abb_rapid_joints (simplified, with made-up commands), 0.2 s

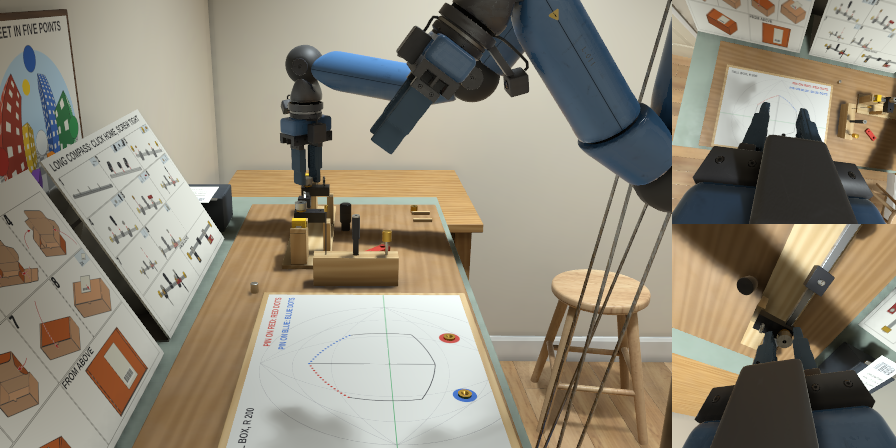R joints 12 28 71 0 -99 -142, 592 -320 117, 0 0 -100, 76 65 0, 27. L joints 10 -1 145 6 -108 -6, 458 257 320, 59 0 -81, 0 -100 0, 40. Torso joints 826. Base. Camera 491 1032 475, 3 -95 -32, -100 -3 -1
T_ROB_R: MoveAbsJ [11.5,28.0,71.1,0.1,-99.0,-142.0], v10, fine, tool0;
T_ROB_R: g_MoveTo 26.6;
T_ROB_L: MoveAbsJ [9.6,-1.0,144.6,5.9,-107.7,-5.7], v10, fine, tool0;
T_ROB_L: g_MoveTo 39.7;
Set_torso [825.9];
Set_base [0.0,0.0,0.0];

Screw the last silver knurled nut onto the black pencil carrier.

T_ROB_R: MoveAbsJ [11.5,28.0,70.9,0.0,-98.9,-164.5], v10, fine, tool0;
T_ROB_R: g_MoveTo 0.0;
Set_base [0.0,0.1,0.0];
